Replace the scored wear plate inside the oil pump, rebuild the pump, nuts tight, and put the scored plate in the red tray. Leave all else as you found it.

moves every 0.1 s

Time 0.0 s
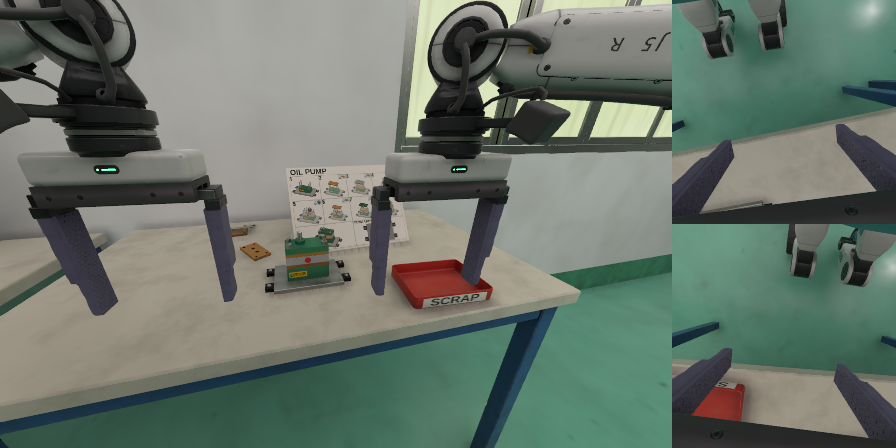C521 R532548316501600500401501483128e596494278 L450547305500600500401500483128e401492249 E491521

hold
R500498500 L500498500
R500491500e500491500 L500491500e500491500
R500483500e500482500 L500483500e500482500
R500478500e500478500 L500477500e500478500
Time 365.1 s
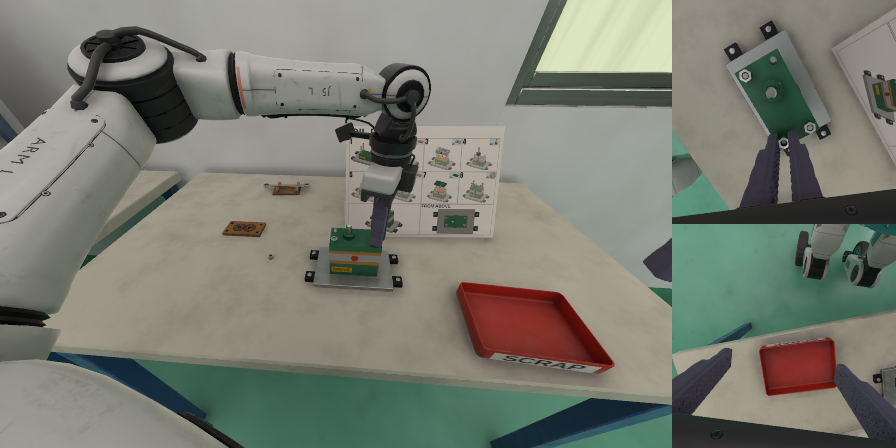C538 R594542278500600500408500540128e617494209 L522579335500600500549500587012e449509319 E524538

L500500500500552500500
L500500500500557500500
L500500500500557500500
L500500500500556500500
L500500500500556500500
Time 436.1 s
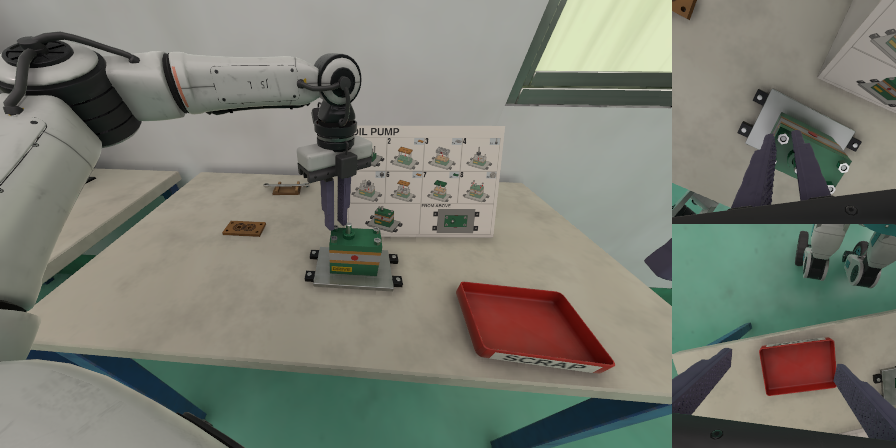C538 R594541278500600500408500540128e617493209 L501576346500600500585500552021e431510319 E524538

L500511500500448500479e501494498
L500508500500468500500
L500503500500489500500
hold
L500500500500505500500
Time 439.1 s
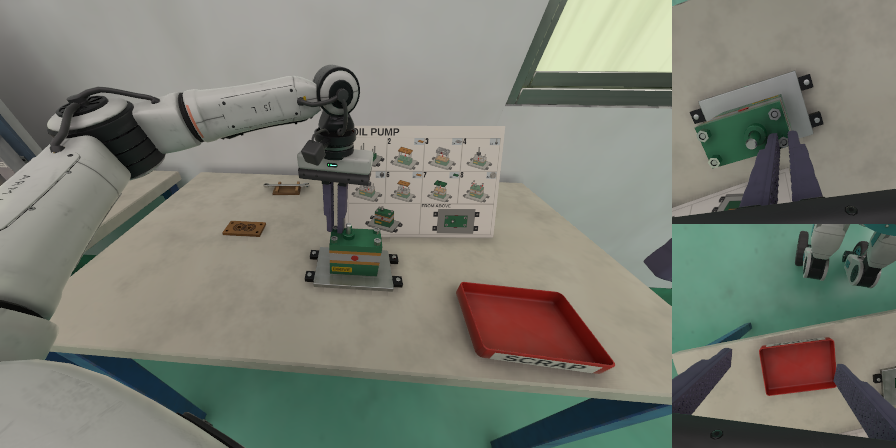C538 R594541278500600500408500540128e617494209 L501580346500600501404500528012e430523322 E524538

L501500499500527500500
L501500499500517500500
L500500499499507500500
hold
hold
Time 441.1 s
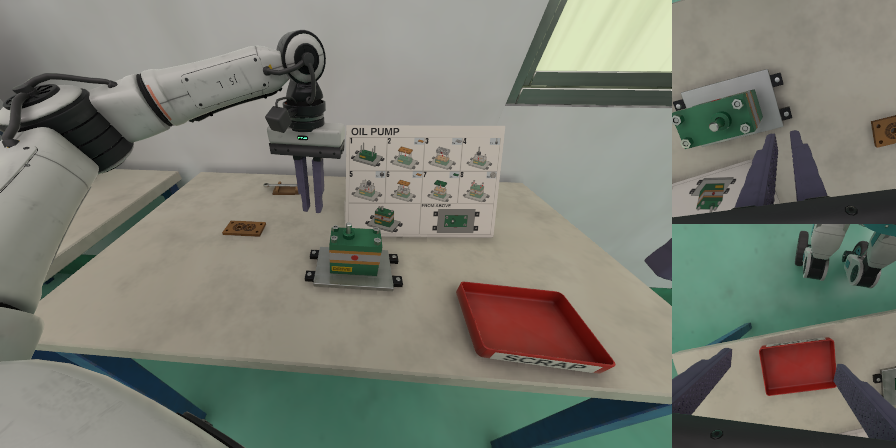C538 R594541278500600500408500540128e617493209 L486571353500600500401500511028e422520320 E524538

L456518521500463500540
L456519522500463500538
L456520521500464500500
L457521521500464500500
L458521521500464501500e483505492
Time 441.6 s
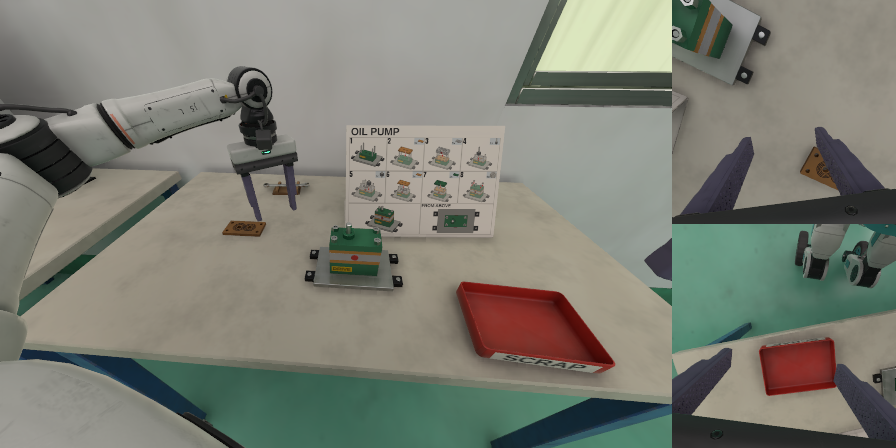C538 R594541278500600500408500540128e617494209 L461582365500600500417500444077e407526315 E524538

L457522521500464501500
L458523520500464500500
L459524520500464500500
L462523519501466500500
L468523516501470500500
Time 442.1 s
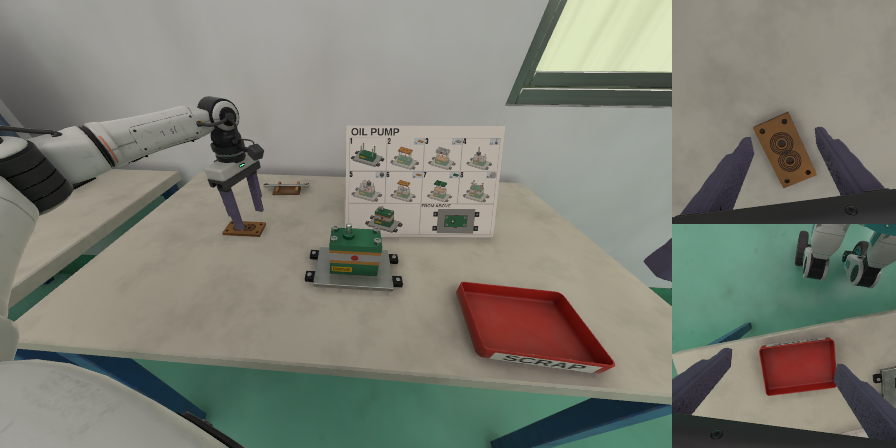C538 R594541278500600500408500540128e617494209 L439595376500600500472500404077e400531312 E524538

L476521511500476500500
L484517507500483501500
L492510504501491501500
hold
hold
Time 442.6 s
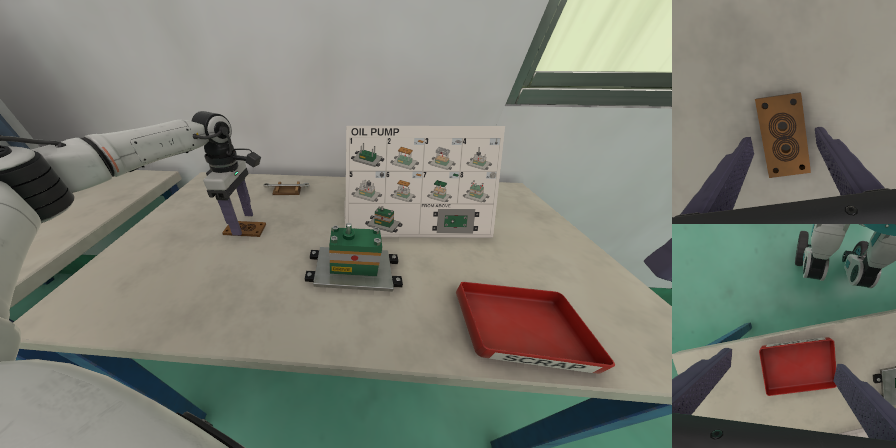C538 R594541278500600500408500540128e617494209 L433602379500600500493500400077e399534311 E524538

hold
L500505500
L500511500
L500511500
L500508500
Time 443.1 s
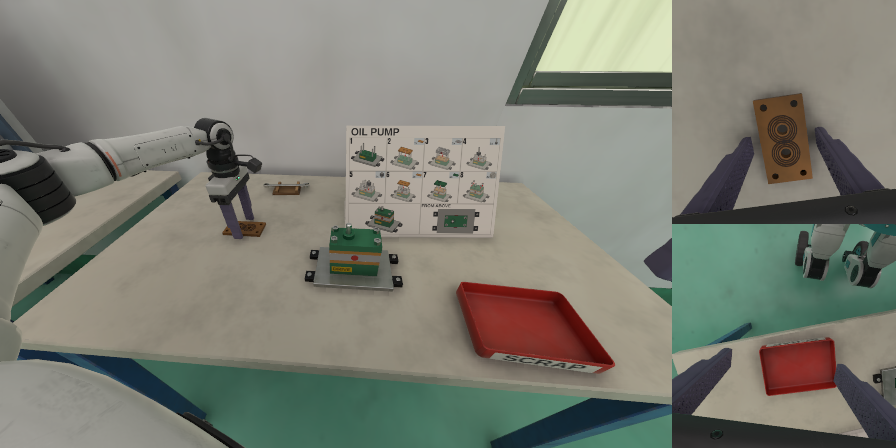C538 R594541278500600500408500540128e617494209 L433605378500600500493500400077e399535311 E524538

L501505500
hold
hold
L500499500500500500460
L500499500500500500460
L500500500500500499460
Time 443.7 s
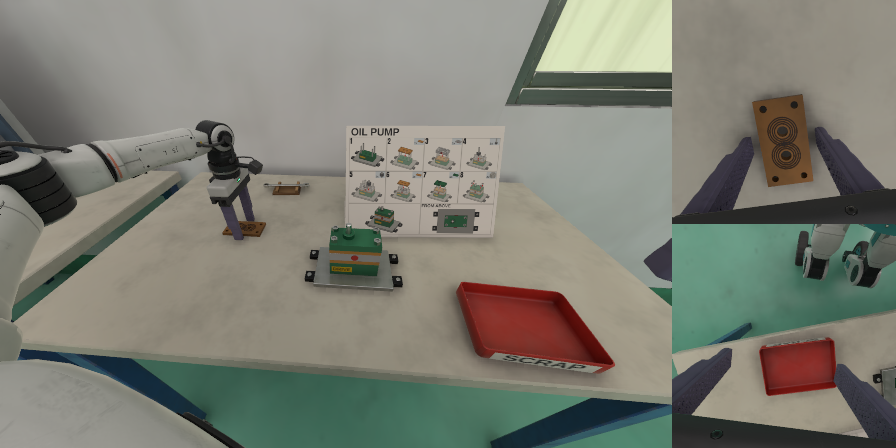C538 R594541278500600500408500540128e617494209 L433606379500600500493500400077e399535311 E524538

hold
hold
L500500500500500501460
L500499500500500501490
L500493500500500500490
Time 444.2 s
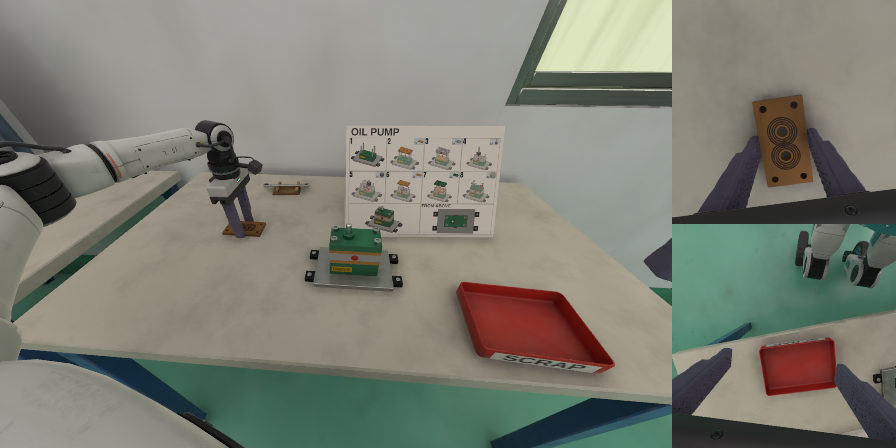C538 R594541278500600500408500540128e617494209 L433606378500600500493500400058e399535311 E524538

L500485500500500500490
L500480501500500500500
L500481500
L501488500
hold
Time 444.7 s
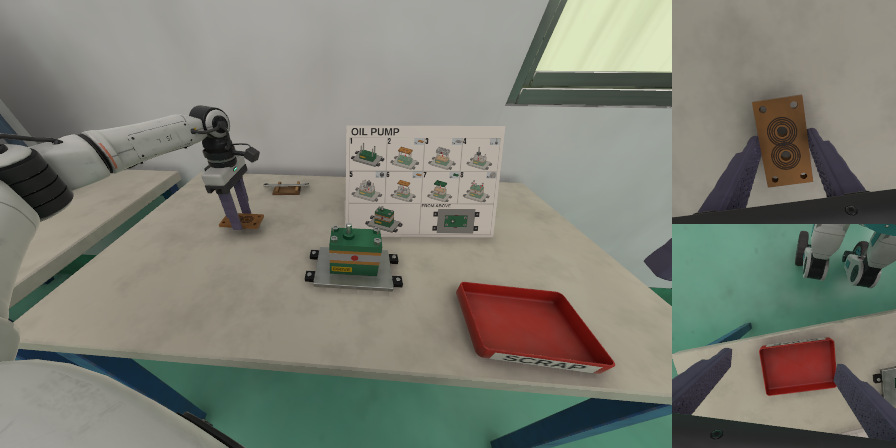C538 R594541278500600500408500540128e617493209 L433599378500600500493500400058e400533311 E524538

hold
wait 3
L504497487
L509495474
L513493463
L516492455
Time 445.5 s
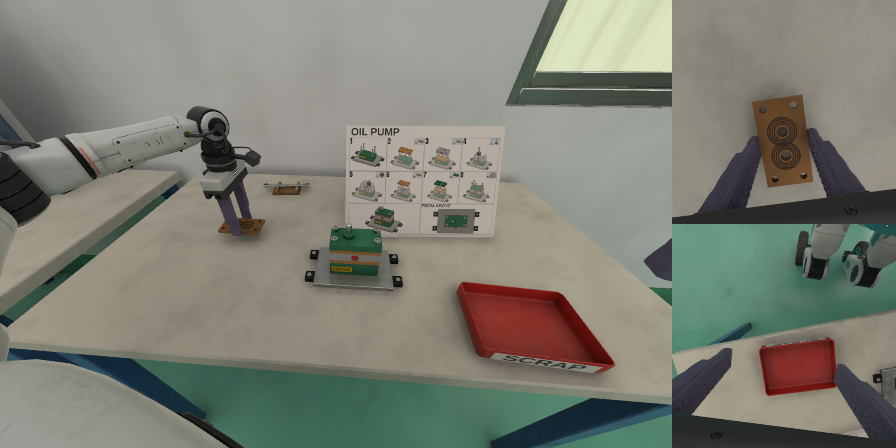C538 R594541278500600500408500540128e617494209 L437598369500600501493501400058e394533306 E524538

L517493452
L517493451e485499485
L517494451e488498487
L518494451e490500489
L518495450e493499491
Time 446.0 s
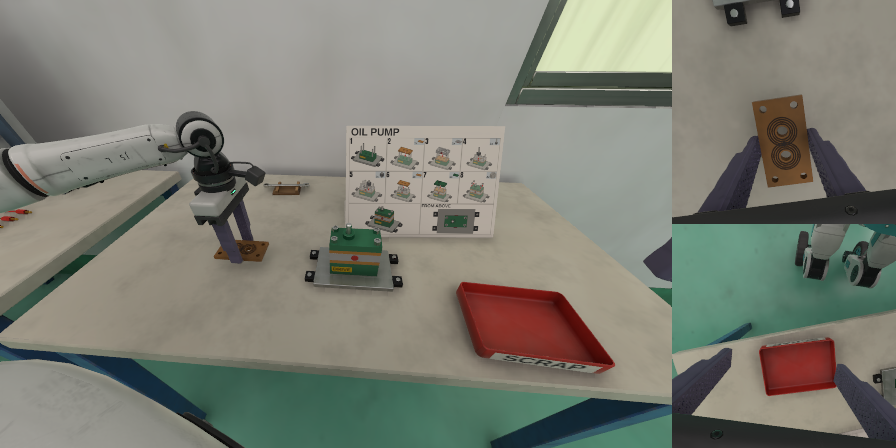C538 R594541278500600500408500540128e617494209 L446595342500600501493501400058e385533298 E524538

L518495451
L518496451
L517497452
L516499455
L514501460
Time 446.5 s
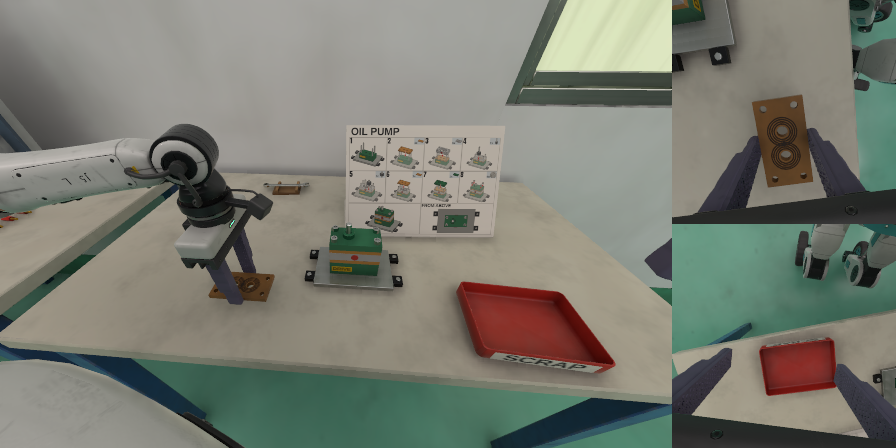C538 R594541278500600500408500540128e617493209 L456593316500600501493501400058e383533296 E524538

L511504469
L508507478
L505505489
hold
hold
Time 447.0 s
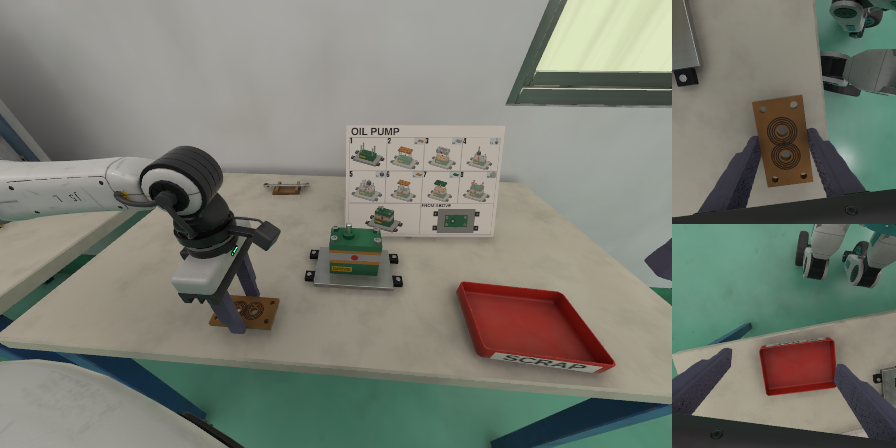C538 R594541278500600500408500540128e617493209 L460596306500600500493500400058e385533298 E524538

hold
B500500496
B502500484
L500498499 B505500467
L501498500 B507500452
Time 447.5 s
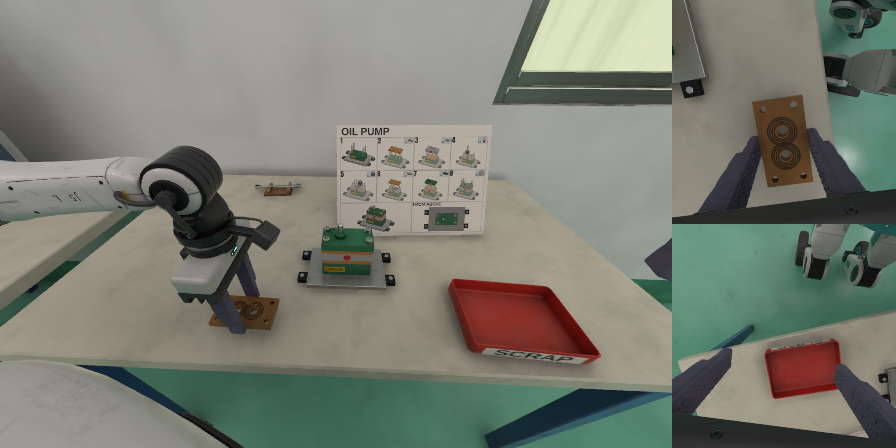C538 R594541278500600500408500540128e617493209 L460596306500600500493500400058e385533298 E524538

R502501499 B509499442
L501499500 B510499436
B510499436
B508500442
B507500453
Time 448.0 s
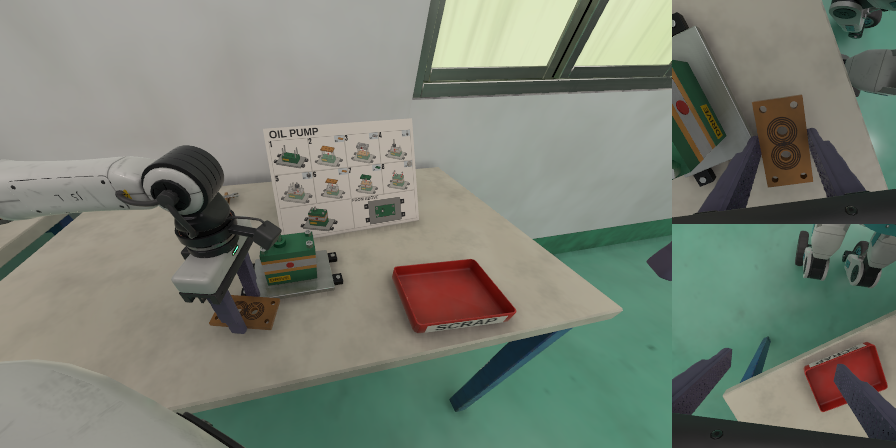C538 R594541278500600500408500540128e617494206 L460596306500600500493500400058e387532300 E524538

B505500468
B502500484
R499500501 L499498499
R498499500
hold
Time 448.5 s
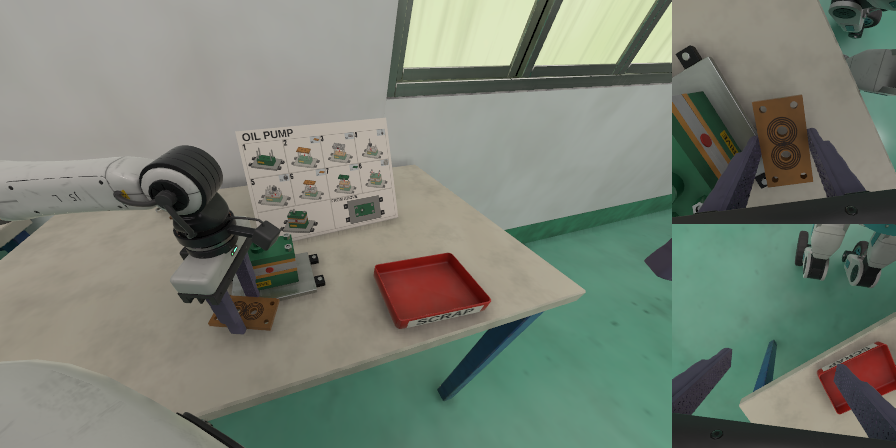C538 R594541278500600500408500540128e617494209 L460596305500600500493500400058e385533298 E524538

L500499501
hold
hold
L513497502
L528496505500499500500
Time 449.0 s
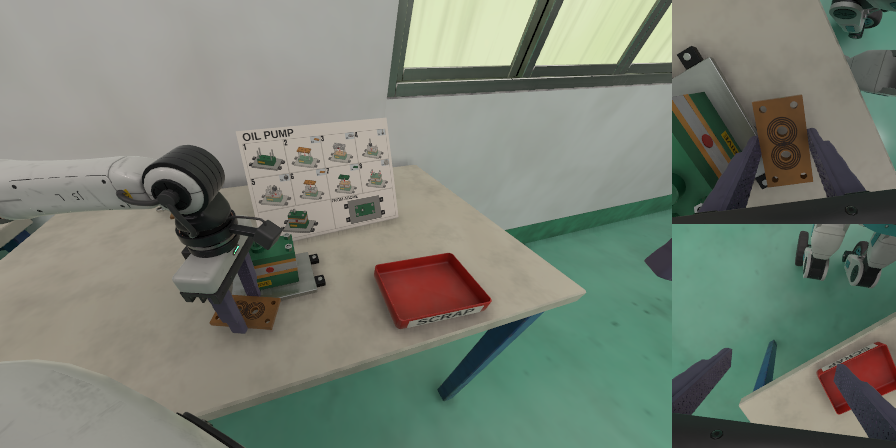C538 R594541278500600500408500540128e617494209 L462596306500600500493500400058e387532300 E524538

L541495508
L548494510500499500500
L551494510
L552495509501499499500e552488525
L553495509501499499500e552488520
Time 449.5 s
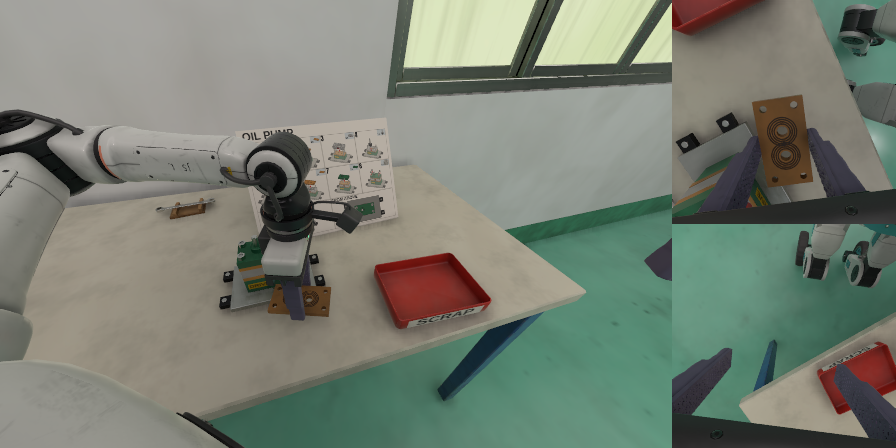C538 R594541278500600500408500540128e617493209 L488594311499600500495500400058e413525318 E524538

L553494510500499499500e551490515
L552495510500498499500
L552496511
L552496511501499499500
L552496511501499499500
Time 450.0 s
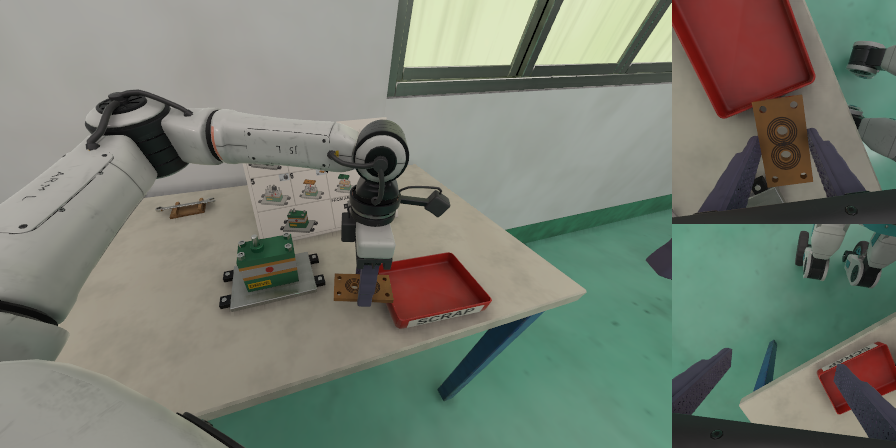C538 R594541278500600500408500540128e617493209 L517592316499600499498499400058e442522323 E524538

L552497511501499499500
L552498511501499499500
L548499510501499499500
L543501509501499499500
L533504508501499499500
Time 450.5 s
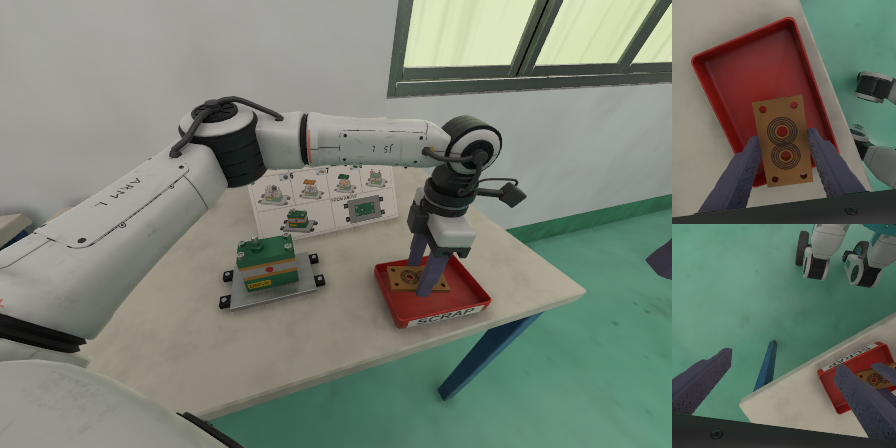C538 R594541278500600500408500540128e617493209 L542592321499600499500499400058e469524319 E524538

L522506506
L511504504
hold
hold
L499498501
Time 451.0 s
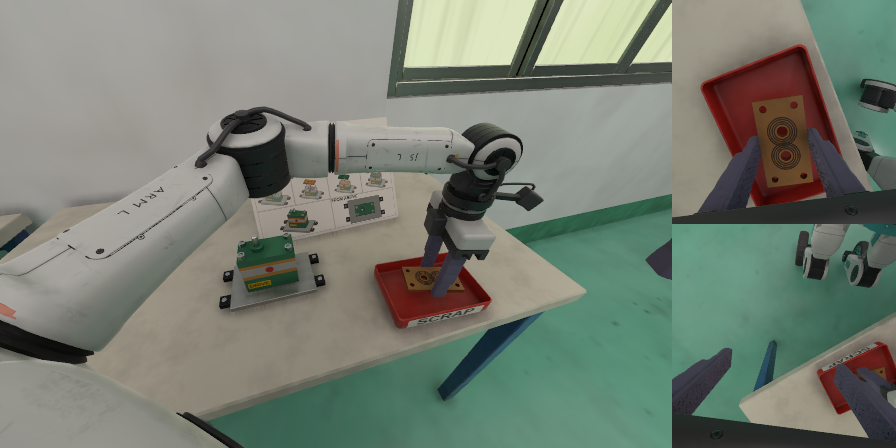C538 R594541278500600500408500540128e617493209 L550594323500600500500500400058e475526317 E524538

hold
hold
hold
L500498501
hold
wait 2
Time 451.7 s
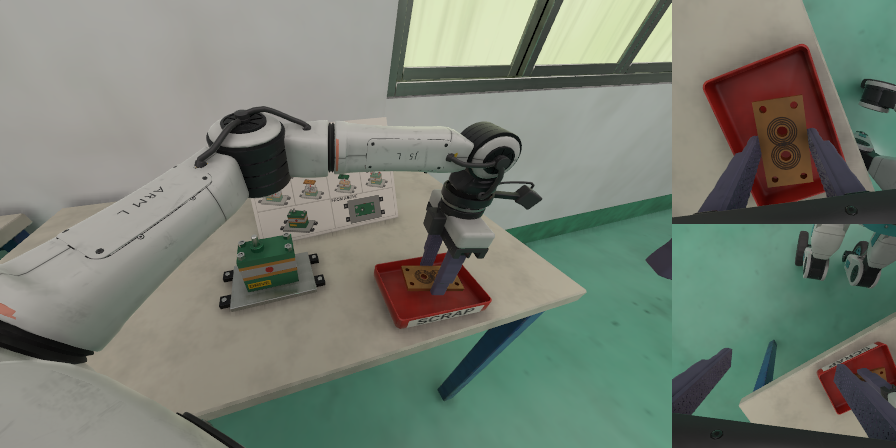C538 R594541278500600500408500540128e617493209 L550594324500600500500500400058e475526317 E524538

L500507499
L500515499
L499519500
L499518500
L500514500
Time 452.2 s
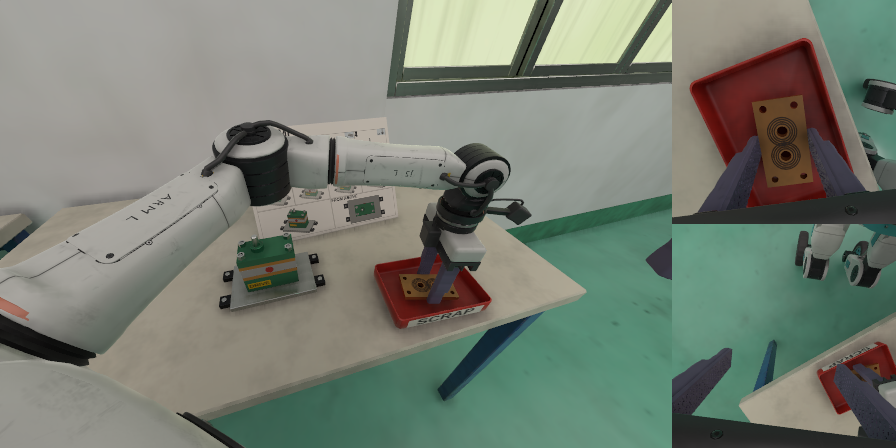C538 R594541278500600500408500540128e617493209 L550601323500600500500500400058e475530318 E524538

L500510500
L500504500
hold
hold
L500502499499500500516
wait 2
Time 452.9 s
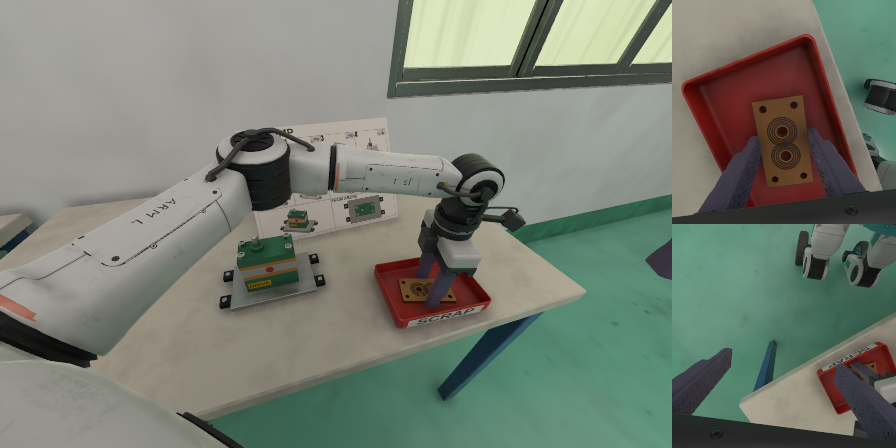C538 R594541278500600500408500540128e617493209 L550605324500600500500500400058e475531318 E524538

hold
hold
hold
L500494500
L500484500
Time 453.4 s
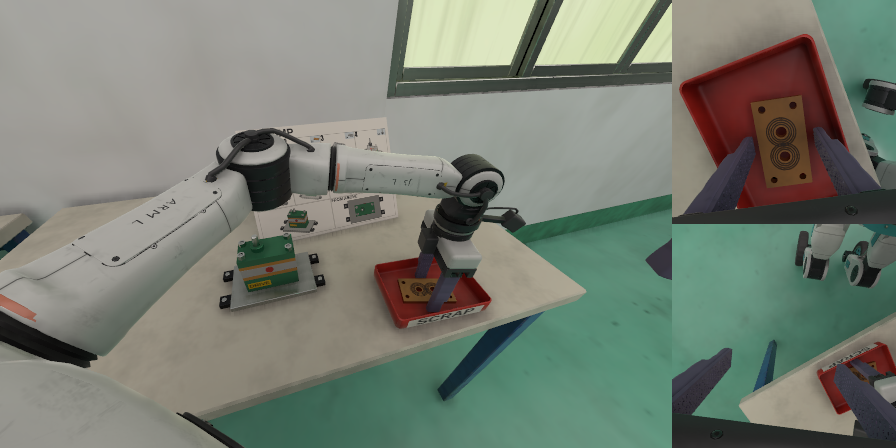C538 R594541278500600500408500540128e617493209 L550604323500600500500500400074e475531318 E524538

L500476501
L500472500
L500468500
L500464500
L500463499
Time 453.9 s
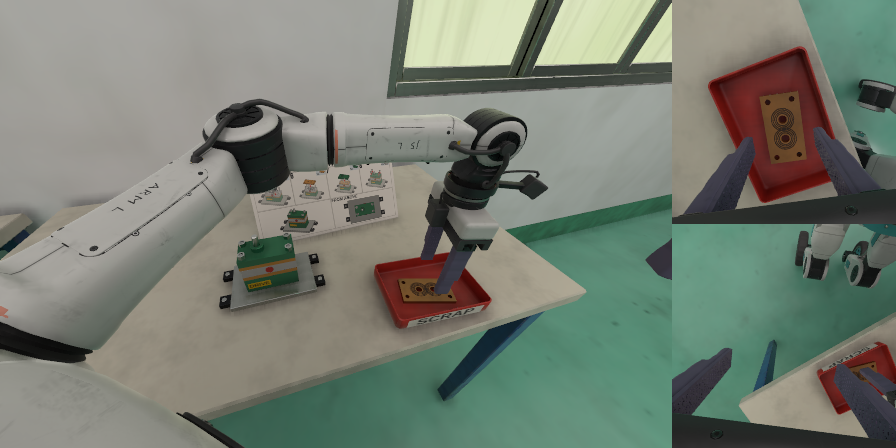C538 R594541278500600500408500540128e617493209 L550588323500600500500500400074e475523317 E524538

L500465500
L500469500
L500475500
L500484500
L500493500
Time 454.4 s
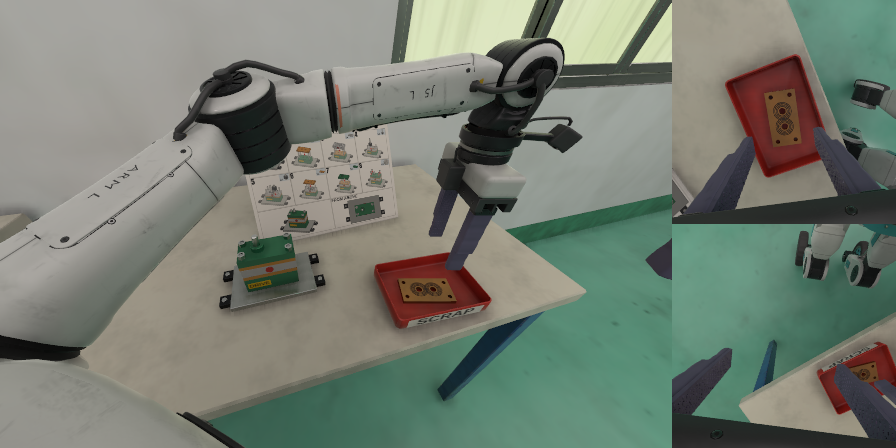C538 R594541278500600500408500540128e617493209 L550572323500600500500500400074e476516315 E524538

hold
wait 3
L500501500
hold
L500501500
hold
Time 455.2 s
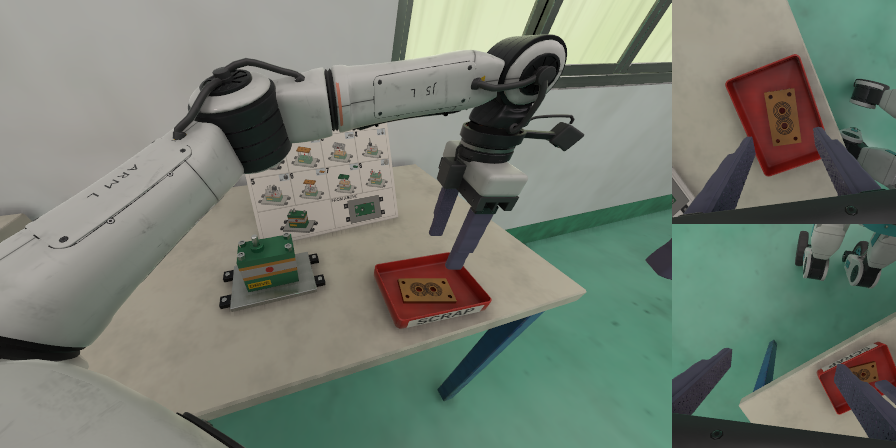C538 R594541278500600500408500540128e617493209 L550572323500600500500500400074e476516314 E524538

hold
hold
hold
hold
hold
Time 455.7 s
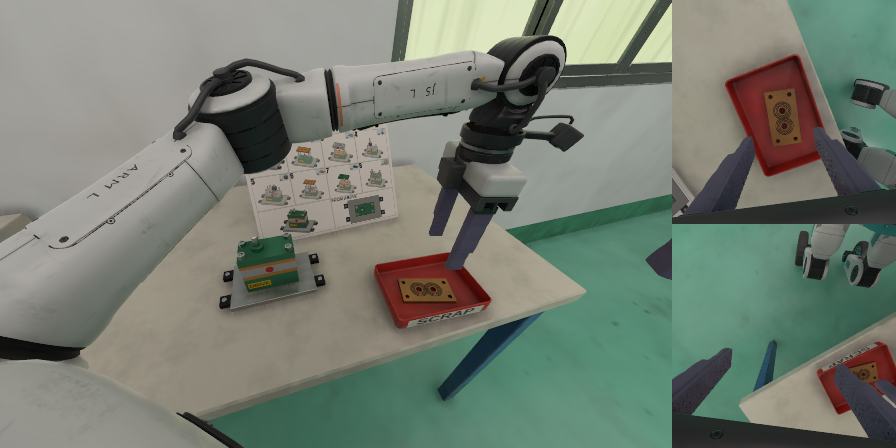C538 R594541278500600500408500540128e617493209 L550572323500600500500500400074e476516314 E524538

done
